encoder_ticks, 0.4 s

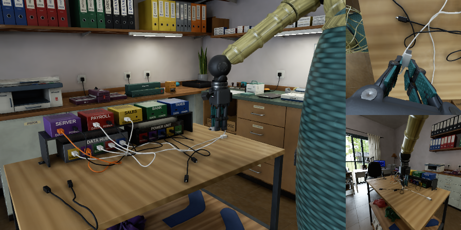R joints 161 49 6 129 -66 -54 -11, 537 -376 119, -1 0 -100, 78 -62 -1, 17. Torso joints 608. Base. Camera 132 565 398, 54 -81 -23, -84 -55 -2
3881,2600,2114,3519,1299,1431,1924,17,608,0,0,2048

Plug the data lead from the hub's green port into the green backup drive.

3823,2610,2206,3450,1324,1376,1651,0,609,0,0,2048
